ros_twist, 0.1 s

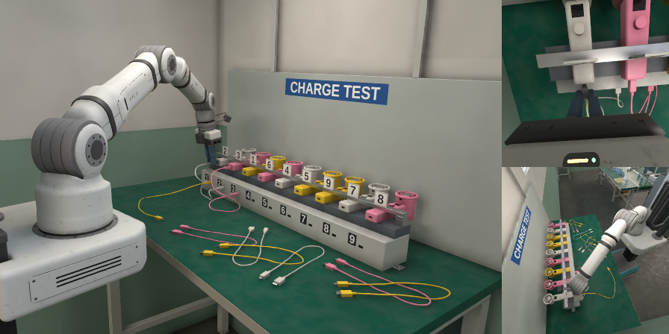R 730 324 122, 15 -3 -99, -18 -98 0, 11. Base. Camera -308 -822 472, 72 66 -23, 68 -73 2

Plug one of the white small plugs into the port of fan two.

twist: {linear: {x: 0.026, y: 0.000, z: 0.000}, angular: {x: 0.01, y: -0.11, z: 0.00}}
gripper: {position: 0.000}
cmd_vel: {linear: {x: 0.000, y: 0.000}, angular: {z: 0.00}}
